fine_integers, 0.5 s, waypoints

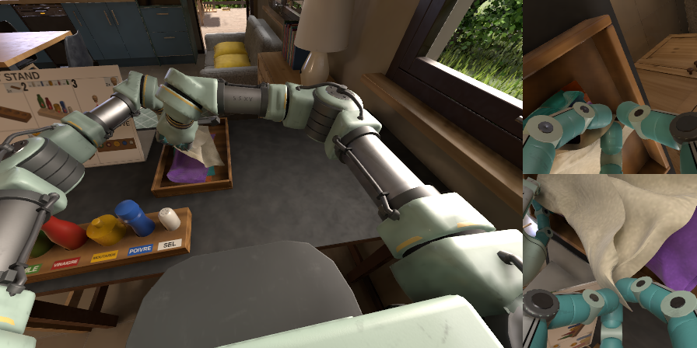R 583 156 127, 50 37 -78, -86 32 -40, 0, tips 0 -1 139, 10 8 148, -7 6 147. L 777 168 58, 56 -16 -81, 83 10 55, 5, tips 0 15 147, 8 -3 146, -8 -3 146. Base. Head -10 48. Camera 105 -12 478, 65 -12 -75, -17 -98 0
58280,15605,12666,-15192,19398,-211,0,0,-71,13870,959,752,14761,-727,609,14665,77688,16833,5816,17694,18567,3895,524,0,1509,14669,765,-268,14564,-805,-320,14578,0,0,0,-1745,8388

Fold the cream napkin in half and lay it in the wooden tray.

56860,16151,12196,-15783,19272,-352,0,0,484,13550,327,158,14401,-318,254,14372,77710,16804,5865,17695,18567,3897,0,0,1456,14651,337,-254,14410,-502,-263,14477,3,6,0,-1761,8389
